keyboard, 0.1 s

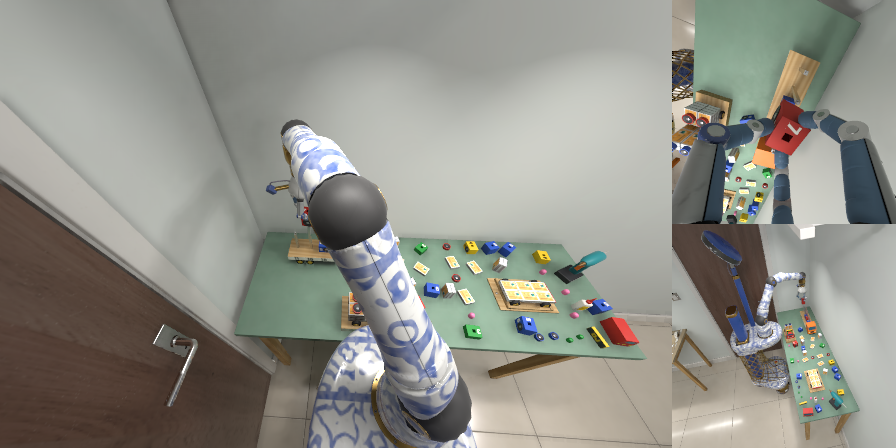R -89 509 497, 0 100 0, 22 0 98, 38, tips 0 -21 143, 27 12 145, -27 12 145. Base. Camera 799, 0 75 66, 100 0 0

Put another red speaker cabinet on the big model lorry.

> a17 f11 w6 q3 x15
